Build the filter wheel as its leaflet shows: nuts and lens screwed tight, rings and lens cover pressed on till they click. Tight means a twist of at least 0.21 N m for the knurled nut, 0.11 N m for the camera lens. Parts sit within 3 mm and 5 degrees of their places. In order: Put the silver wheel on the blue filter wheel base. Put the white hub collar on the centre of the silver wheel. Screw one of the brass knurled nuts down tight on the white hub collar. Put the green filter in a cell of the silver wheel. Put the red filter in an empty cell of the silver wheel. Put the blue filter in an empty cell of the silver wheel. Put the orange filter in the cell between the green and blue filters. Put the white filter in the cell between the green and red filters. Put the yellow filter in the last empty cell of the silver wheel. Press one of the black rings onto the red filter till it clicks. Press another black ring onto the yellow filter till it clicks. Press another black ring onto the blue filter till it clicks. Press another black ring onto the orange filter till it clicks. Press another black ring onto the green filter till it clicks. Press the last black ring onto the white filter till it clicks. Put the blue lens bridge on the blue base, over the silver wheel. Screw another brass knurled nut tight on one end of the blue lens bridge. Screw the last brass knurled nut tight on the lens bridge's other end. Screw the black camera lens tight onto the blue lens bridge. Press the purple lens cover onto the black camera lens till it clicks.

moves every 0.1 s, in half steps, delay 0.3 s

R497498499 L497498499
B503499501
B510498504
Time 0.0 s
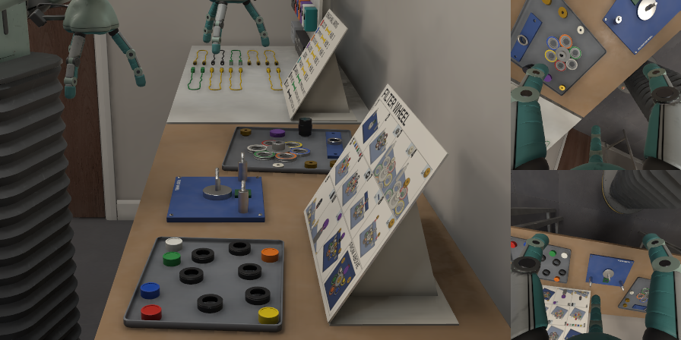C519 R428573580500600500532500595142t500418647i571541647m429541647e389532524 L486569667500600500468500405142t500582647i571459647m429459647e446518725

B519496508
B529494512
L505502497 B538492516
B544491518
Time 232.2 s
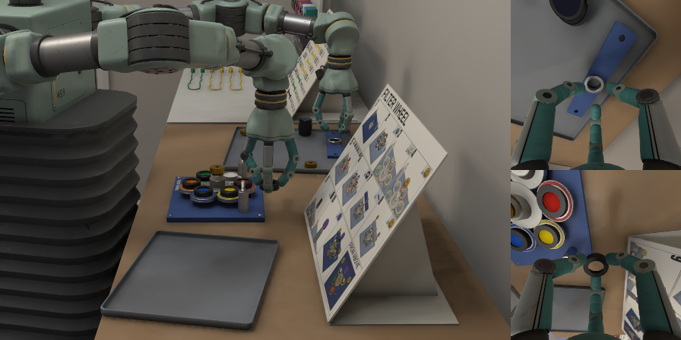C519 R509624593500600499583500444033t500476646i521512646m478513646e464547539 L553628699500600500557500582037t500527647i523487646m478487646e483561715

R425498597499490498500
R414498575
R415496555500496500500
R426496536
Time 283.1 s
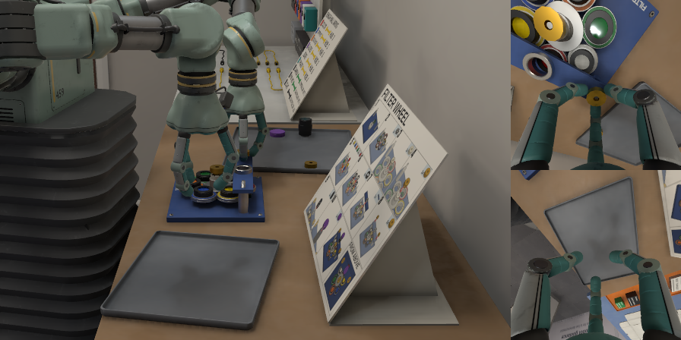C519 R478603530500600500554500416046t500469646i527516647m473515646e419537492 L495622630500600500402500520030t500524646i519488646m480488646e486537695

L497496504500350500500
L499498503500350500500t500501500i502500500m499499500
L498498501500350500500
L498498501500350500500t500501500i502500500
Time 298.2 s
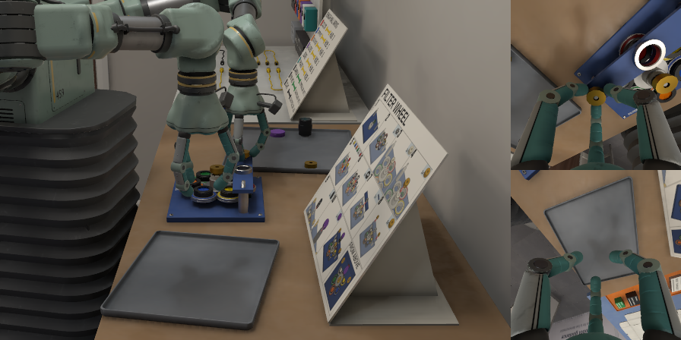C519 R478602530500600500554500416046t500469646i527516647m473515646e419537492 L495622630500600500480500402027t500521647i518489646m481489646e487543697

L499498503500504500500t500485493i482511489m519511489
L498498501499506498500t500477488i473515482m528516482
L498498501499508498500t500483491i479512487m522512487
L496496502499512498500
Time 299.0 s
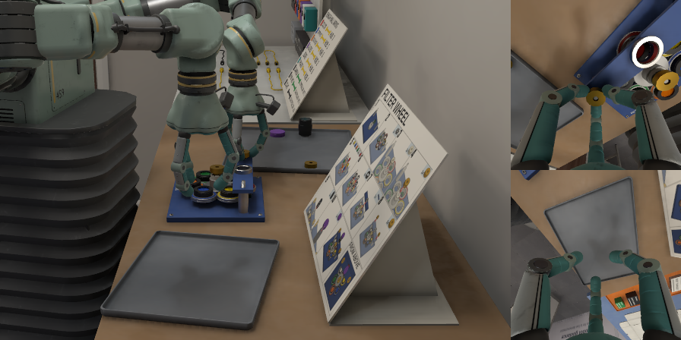C519 R478602530500600500554500416046t500469646i527516647m473515646e419537492 L495622630501600500473500404023t500519645i516490645m482491646e487543697

L496496502500526500500t500476486i473519479m532514478
L496496502500524500500t500476487
L496496502500526500500
L497496504500522500500t500477487
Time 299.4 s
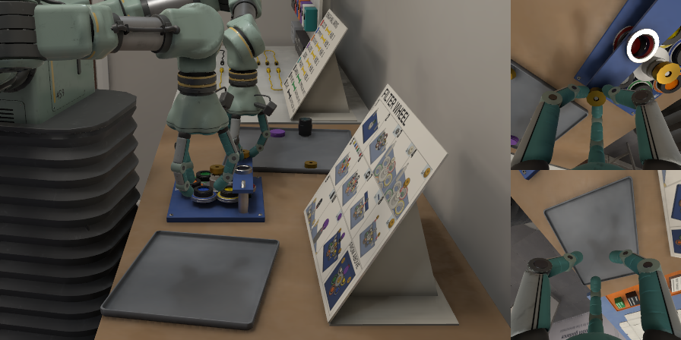C519 R478603530500600500554500416046t500469646i527516647m473515646e419537492 L495622630501600500460500408023t500519645i515489645m481492646e487542697

L497496504500518500500
L497496504500512500500i474521480m533513479
L497496504500510500500
L497496504500510500500
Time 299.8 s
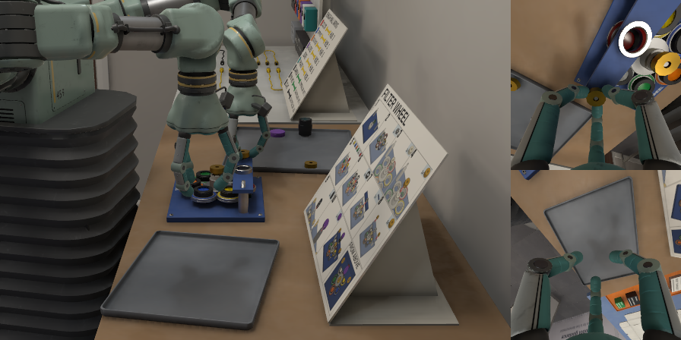C519 R478603530500600500554500416046t500469646i527516647m473515646e419537492 L495622630500600500448500414023t500519645i515489645m481492645e487542697

L497496504500510500500
L497496504500508500500i475521480m533512479
L497496504499508498500
L497496504499508498500i475522480m534511478
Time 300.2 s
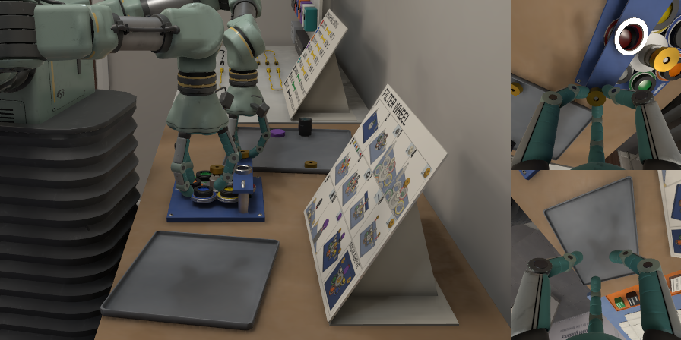C519 R478603530500600500554500416046t500469646i527516647m473515646e419537492 L495622630500600500445500417023t500519645i515489645m481492646e487542697

L497496504500510500500
L497496504500510500500
L497496504500510500500
L497496504500510500500
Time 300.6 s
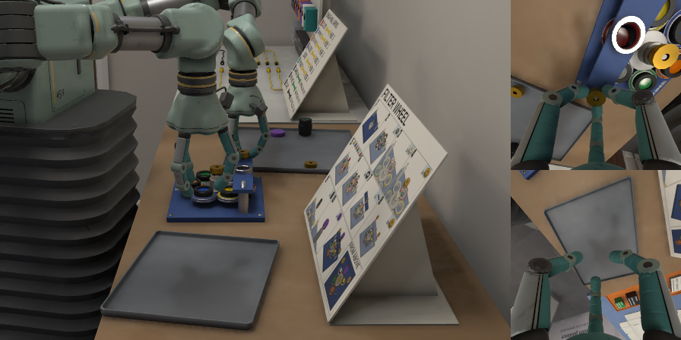C519 R478602530500600500554500416046t500469646i527516647m473515646e419537492 L495622630500600500441500420023t500519645i515489645m482491645e487542697

L497496504500510500500
L497496504500510500500
L497496504500510500500i476523480m534510478
L497496504500510500500
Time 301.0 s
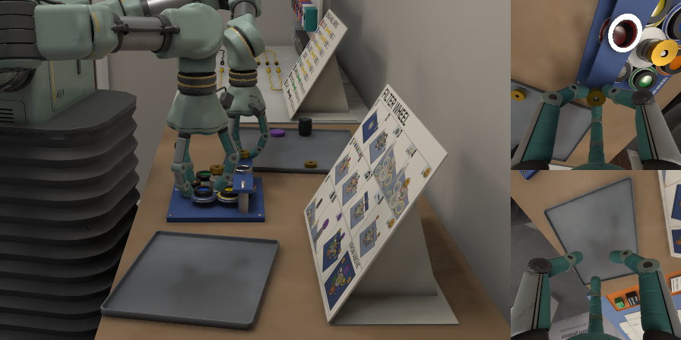C519 R478603530500600500554501416046t500469646i527516647m473515646e419537492 L495622630500600500437500422023t500519645i515489645m482491645e487541697

L497496504500510500500
L497496504499510498500
L497498504500498500500
hold
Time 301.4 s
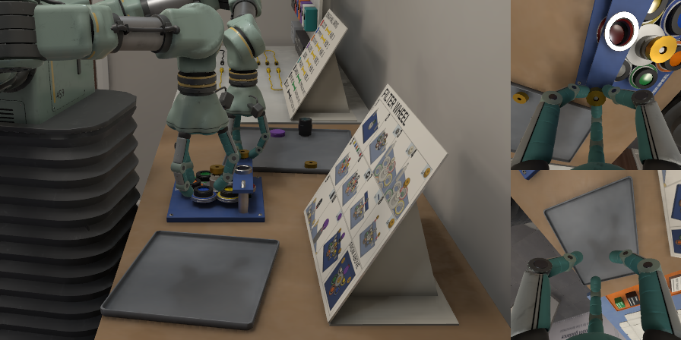C519 R478603530500600500554500416046t500469646i527516647m473515646e419537492 L495622630500600500434500425023t500519645i515490645m482491645e486541697

hold
hold
hold
Lt500484492i482514488m522509487
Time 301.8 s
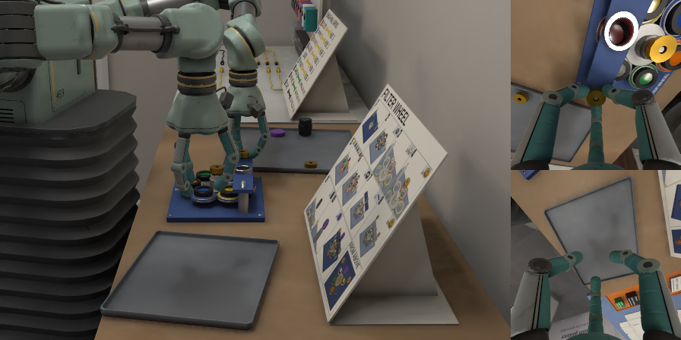C519 R478602530500600500554500416046t500469646i527516647m473515646e419537492 L495623630500600500435500424023t500519645i516490645m482491645e487541697

Lt500496499i496504498m506502498
Lt500501500i501500500m499499500
Lt500502500i502499500m499498500
Lt500503500i503499500m498498500
Lm498498500
L498498501t500502500
Lm499500500
L498494501
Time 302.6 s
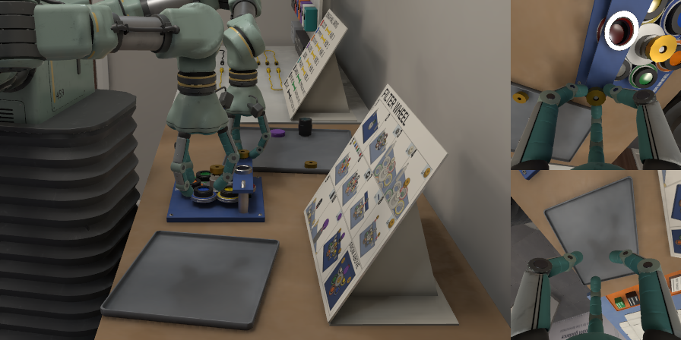C519 R478602530500600500554500416046t500469646i527516647m473515646e419537492 L494622630500600500434500424029t500522646i518488646m480489646e486541697

L498486501
L502474504500496500500i501499500
L512464510500482500500t500501500i502499500m500499500
L527462523500462500500t500502500i503499500m499498500
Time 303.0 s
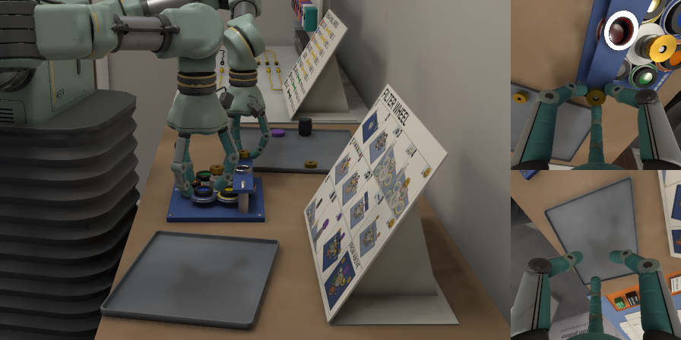C519 R478603530500600500554500416046t500469646i527516647m473515646e419537492 L495622630500600500434500425032t500524646i519488646m478489646e486541697

L552470539499434498500i503499501m499498501
L576484556500408500500t500502501
L597498571500386500500
L608510579500372500500
